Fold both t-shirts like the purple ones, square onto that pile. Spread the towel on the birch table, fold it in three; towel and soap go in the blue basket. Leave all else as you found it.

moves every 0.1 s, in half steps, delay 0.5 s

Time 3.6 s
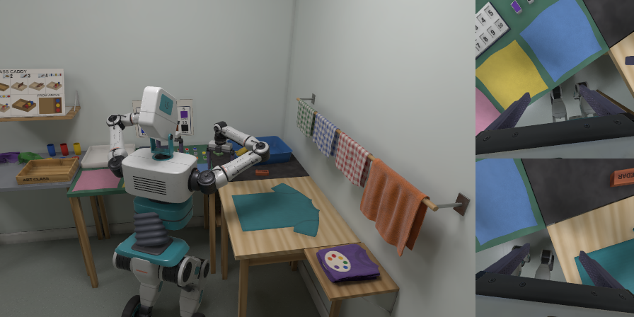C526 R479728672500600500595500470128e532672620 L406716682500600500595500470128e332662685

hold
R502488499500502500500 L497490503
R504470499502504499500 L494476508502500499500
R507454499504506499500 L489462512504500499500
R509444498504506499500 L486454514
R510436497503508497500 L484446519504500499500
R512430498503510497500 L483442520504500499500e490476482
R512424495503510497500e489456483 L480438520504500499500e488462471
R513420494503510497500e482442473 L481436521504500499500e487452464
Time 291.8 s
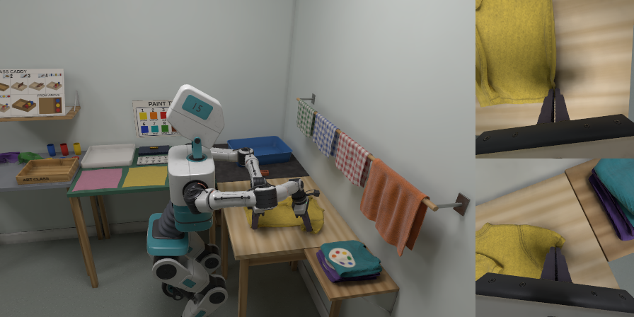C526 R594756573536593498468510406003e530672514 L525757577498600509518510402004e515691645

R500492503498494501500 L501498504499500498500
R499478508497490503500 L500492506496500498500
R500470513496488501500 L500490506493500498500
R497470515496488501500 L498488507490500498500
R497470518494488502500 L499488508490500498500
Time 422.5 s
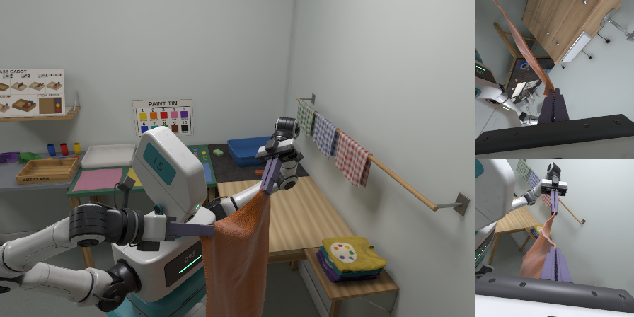C526 R482621399579541546561453436003e369636386 L516621440466541415572453448003e549660531

B463503429
B466502434
B469502439
B471501445
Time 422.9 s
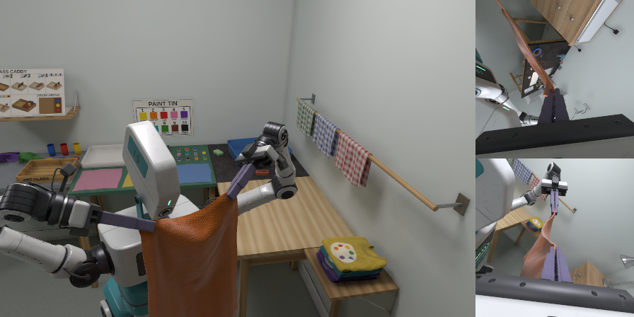C526 R448621403588541525544453423003e335636418 L492621433446541426557453432003e546659514

L503500500 B474501451
R501500502 B478501458
B483501465
B487500473
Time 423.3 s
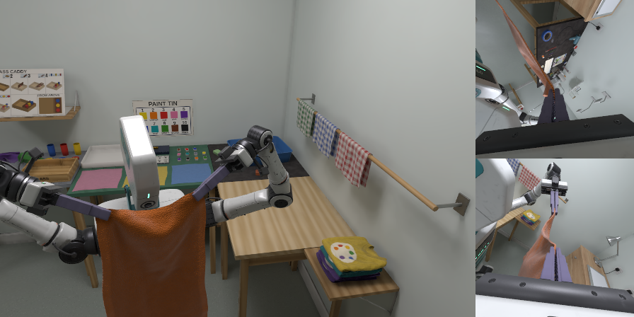C526 R420621414591541505526453416003e314636453 L469621434431541440540453422003e540659500

L502500499 B490500481
R502500499 B494500489
L503500500 B496500496
B491500500
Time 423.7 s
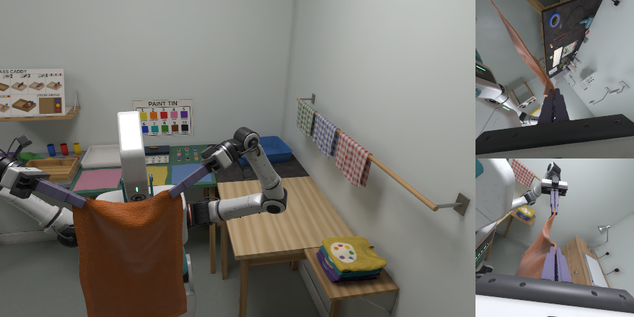C526 R403621425591541490512453413003e303636480 L454621437423541451528453416003e535659492

B480500501
L498498507 B467500500
B456500499
B448500499
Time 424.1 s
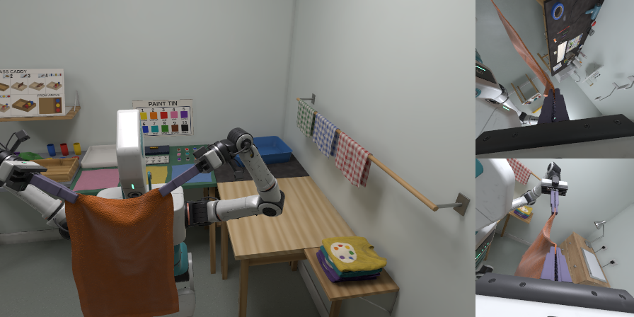C526 R396621430590541485507453412003e300636491 L448621439420541456522453415003e532660488

B442500500
B438500500
B437500500
B438500500
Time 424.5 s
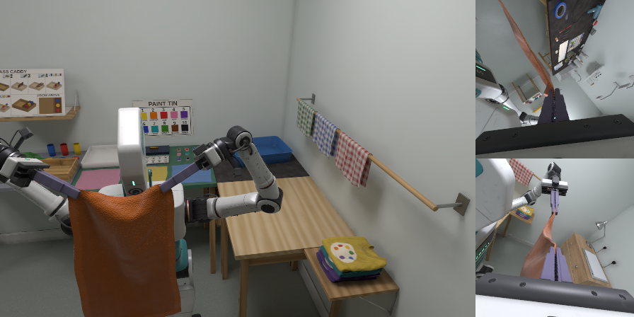C526 R395621437590542485507453412003e299635499 L447621446420541456522453415003e530660496

B441500500
B447500499
B455500499
B465500500
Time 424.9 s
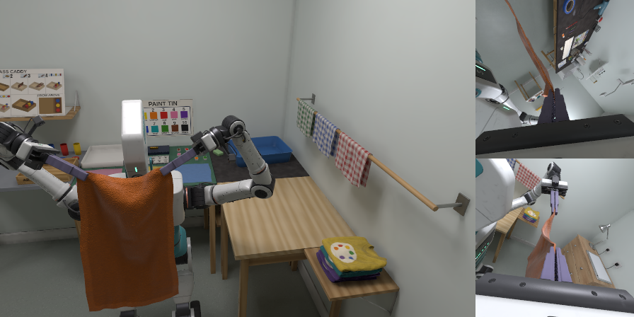C526 R390621462590542485507453412003e294635524 L442621471420541456522453415003e526660521

B477500500
B489500500
B497500502
B500500507
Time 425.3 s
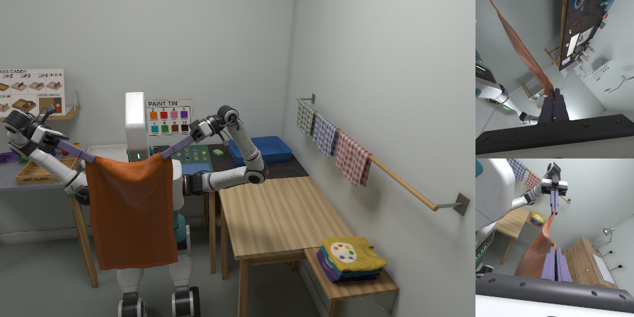C526 R385621489590542485507453412003e290635549 L438621497420541456522453415003e521660547

B501500513
B500500520
R502500499 B499500527
L501500502 B499500534
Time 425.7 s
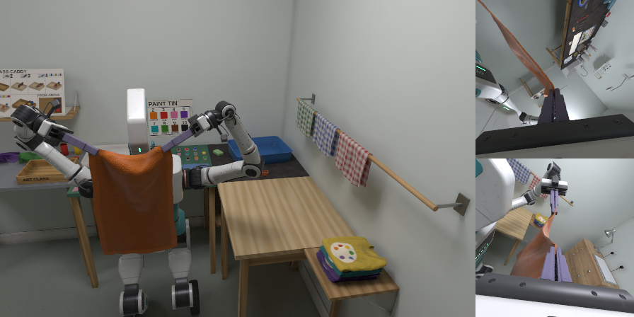C526 R383621500590542484507453412003e287635561 L435621508420541456522453415003e519660558

B500500540
B500500545
R500500500500498500500 B500500550
L501500502 B500500556
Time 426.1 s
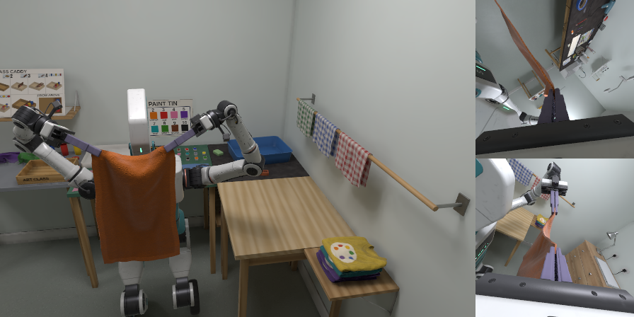C526 R387621499590542488510453412003e289635556 L439621509422541453526453416003e520660562

B500500561
R501500502 L501500502500498500500 B500500565
B500500569
B500500573
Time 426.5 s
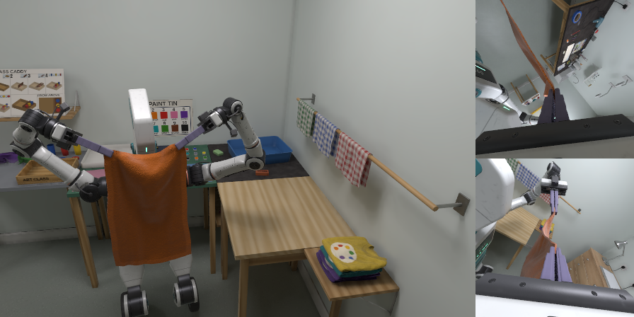C526 R398621498591542499520453414003e294635544 L448621515428541444535453419003e523660577

B500500576
B500500578
B500500580
B500500582
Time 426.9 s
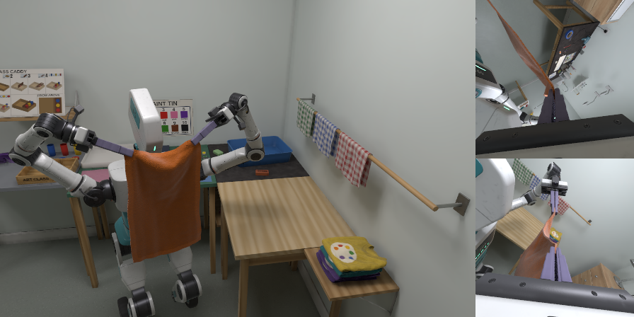C526 R415621500590542516536453419003e304635526 L461621526440541432550453427003e523660601

B500500583
B500500583
B500500583
R500500500 B500500582
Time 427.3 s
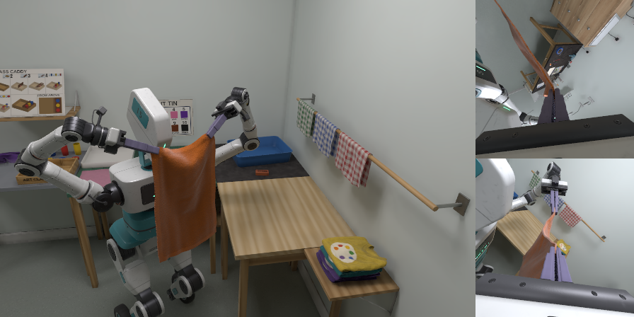C526 R435621507583542536554453430003e321635506 L474621543457541420566453441003e517660631

B500500580
B500500579
B500500577
B500500574
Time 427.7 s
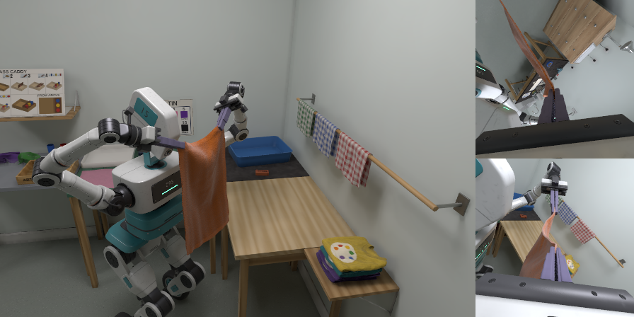C526 R455621520571542556570453446003e345635490 L483621565479541411578453460003e503660660

B500500570
B500500566
B500500562
B500500557
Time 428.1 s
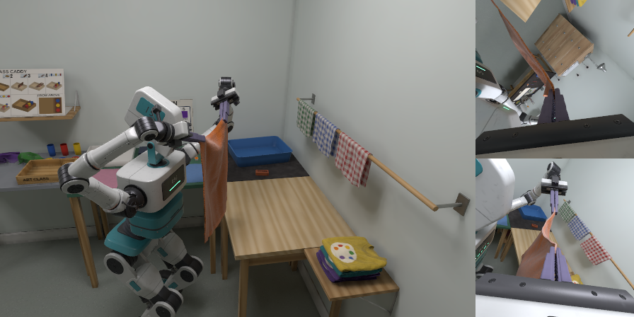C526 R470621537555542572581453465003e371635481 L487621587502541409586453480003e482660684

B500500552
B500500547
L502500499 B500500541
B500500535
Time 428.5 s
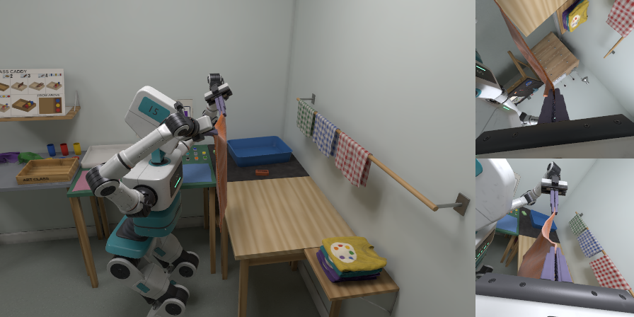C526 R480621555538542583587453484003e395635478 L485621607521541411588453499003e459660701

B500500528
B500500522
R500498497 B500500515
L500498497 B500500509
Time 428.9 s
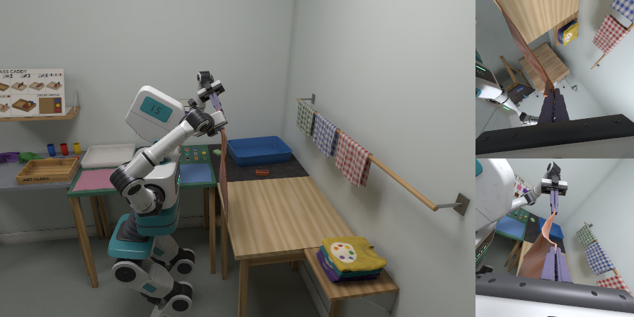C526 R484621569524542588588453498003e414635480 L481621622536541416587453514003e440660710

hold
L500500500
hold
L500500500500502500500
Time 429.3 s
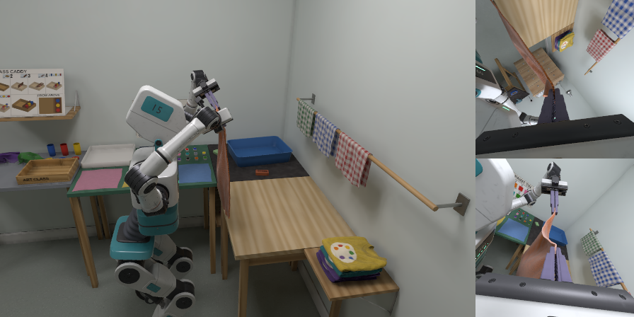C526 R486621577516542590588453506003e424635482 L478621630543541420585453522003e429660714

hold
hold
hold
hold
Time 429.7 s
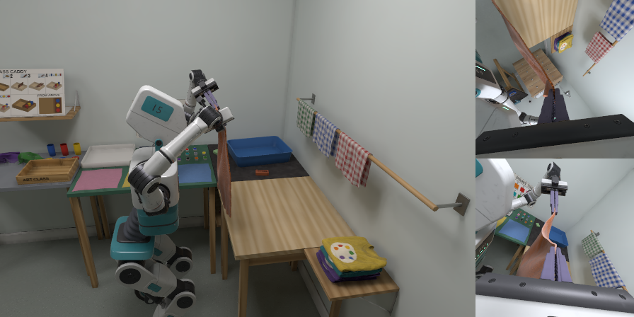C526 R486621578515541590588453507003e425635482 L477621631544541420585453523003e427659714

hold
hold
hold
hold
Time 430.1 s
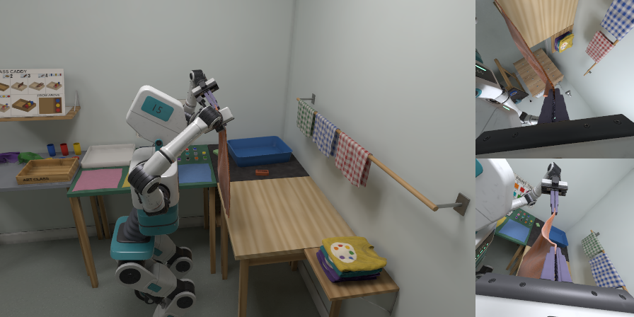C526 R486621578515541590588453507003e425635482 L477621631544541420585453522003e428659714

hold
hold
hold
hold
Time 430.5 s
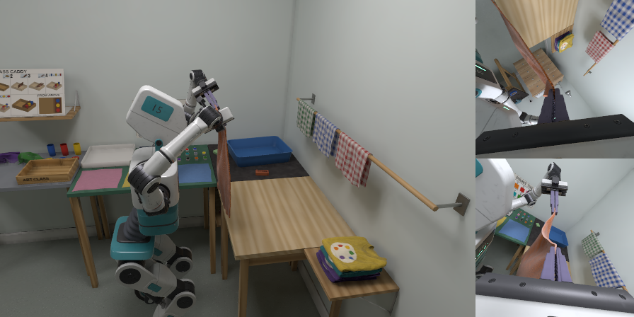C526 R486621578515541590588453507003e425635482 L477621631544541420585453522003e428659714

hold
hold
R500502500 L500502500
R497514497501500502500 L497514497497500500500
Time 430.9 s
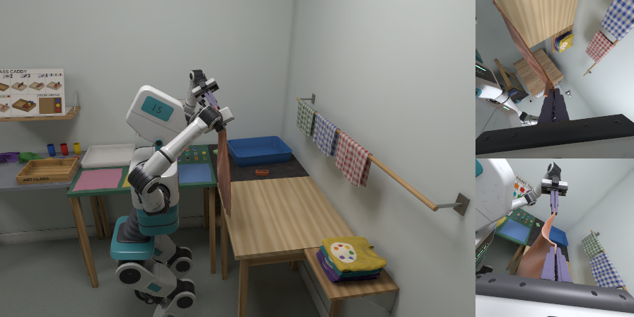C526 R486621578515541590588453507003e425635482 L477621631544541420585453522003e428659714

R498526494504498502500 L496526495
R496534493504498502500 L495534494494500500500
R497540490504498502500 L495540494494500500500
R495546488504498502500 L493544495494500500500
R495548488505498503500 L494548492493500501500
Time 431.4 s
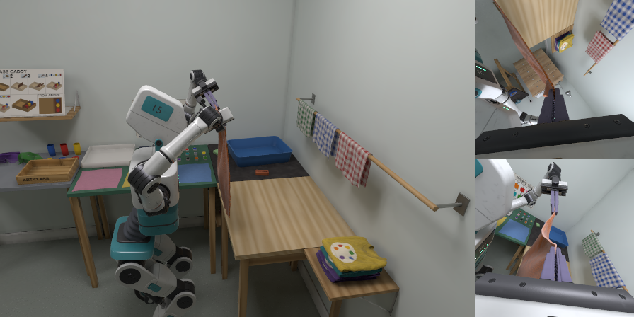C526 R486622578515541590588453507003e425635482 L477622630544541420585453522003e428660714

R495552488507498502500 L495552491493500501500
R497556490507498502500 L495556491493500501500
R497558490505498503500 L495558491493500501500
R498560491505498503500 L498558494493500501500
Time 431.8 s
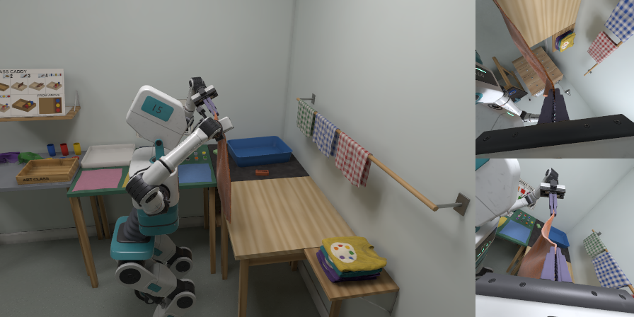C526 R485630577513538592589454506003e425641477 L476630629544538419585453524003e425666718

R499560493505500503500 L500560494493500501500
R501562492504500502500 L502562493494500500500
R502562490503500500500 L500562494496500498500
R503562492503500500500e513568476 L500560494497500500500
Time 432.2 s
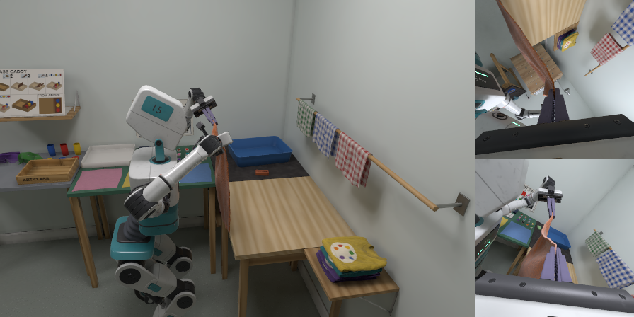C526 R485641574512533594589455505003e425651469 L475642627544533417585455527003e419675723

R502560493503500503500 L500560494496500501500
R502558493503502503500 L503558495
R500556494 L502554496497498500500
R500554497501500502500 L502552496497498500500
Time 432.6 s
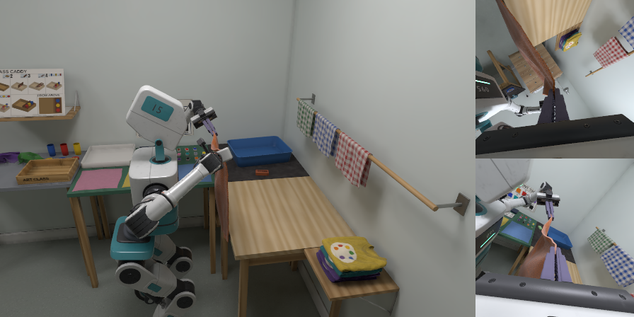C526 R485655572511529595590456503003e426663462 L475655626544529415585456529003e411684727

R500550497501500502500 L503548497497500500500
R502544496503500500500 L503544497497500500500
R502538496 L503538497497498500500
R502532499501500502500 L502530499
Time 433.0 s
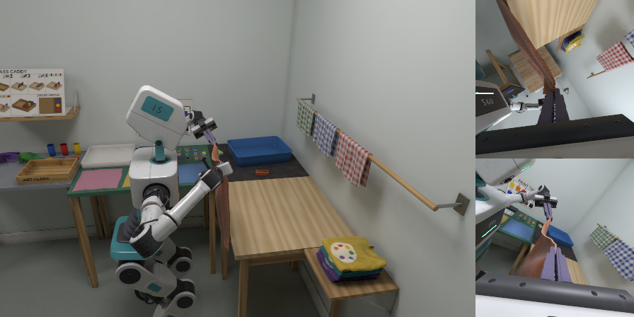C526 R485668571512526596590457501003e429679457 L475668624544527414585457531003e403690729

R502520499 L502518499
L500506500500500500500
L500500500
hold
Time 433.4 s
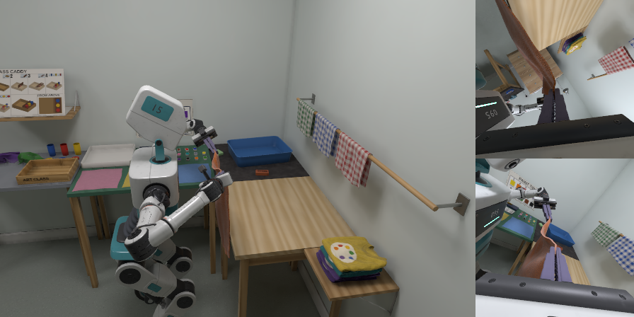C526 R486678570512524596590457500003e424682456 L476678624545524414585458532003e396692729

hold
hold
hold
B502500500
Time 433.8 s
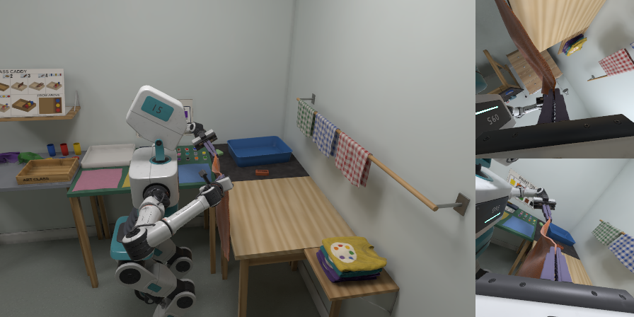C526 R486682570512523596591458499003e422681456 L476682623546524414584458533003e394693729

B510500500
B524500500
B538500500
B549500500
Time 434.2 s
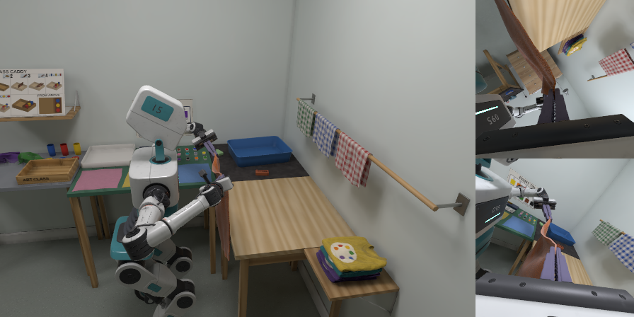C526 R486682570512524596591458499003e422681456 L476682623546524414584458533003e394693729

B556500500
B558500500
B556500500
B550500499
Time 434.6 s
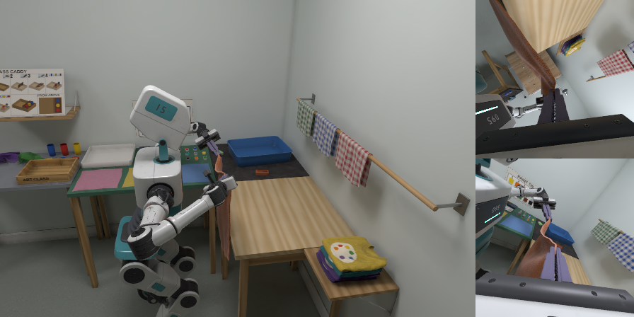C526 R492682571512524596590457499003e427681457 L482681625546524414584457533003e398693730

B541500499
B528500500
B513500500
R497498500500502500500
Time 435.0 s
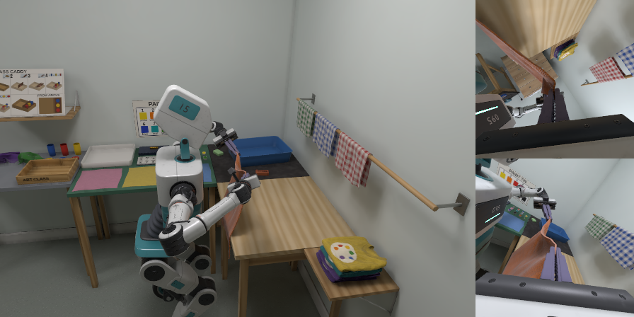C526 R517682576512524596591458500003e450681462 L507682629546524414584458533003e422693734

hold
hold
hold
hold
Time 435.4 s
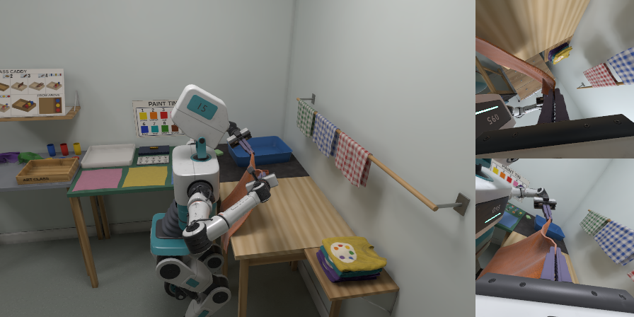C526 R533682579511524596591458500003e469681465 L523682632545524414585458533003e440693738

hold
hold
hold
hold
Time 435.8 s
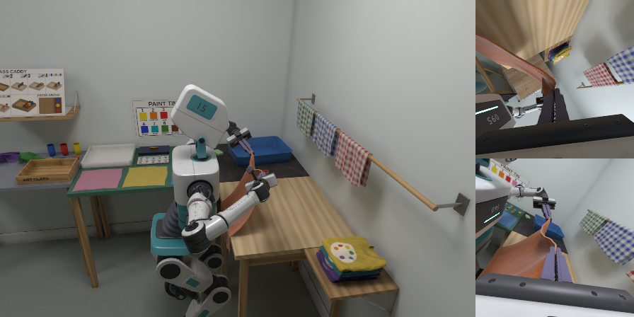C526 R532682579513524596591458499003e469681465 L523682632545524414584458533003e441693738

R514508504498502501500 L514508504501498502500
R529518507495504504500 L529518509502496506500
R539524509494506505500 L539524512504494507500
R543524511494506505500 L542526512504494507500
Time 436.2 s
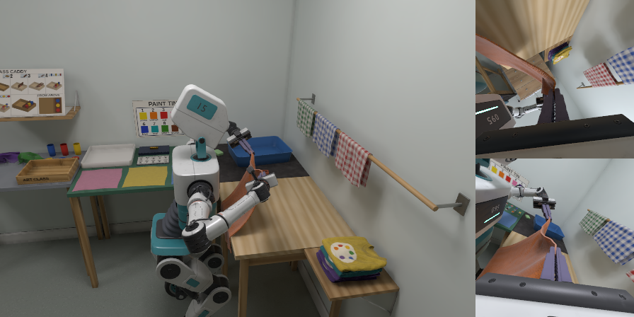C526 R532682579512524596591458499003e469681465 L523682632545524414584458533003e441693738

R546526511494506505500 L546526514504494507500
R550530510492508506500 L550530515504492507500
R554532511492510506500 L553534516505490509500
R559534513492510506500 L557536517505490509500
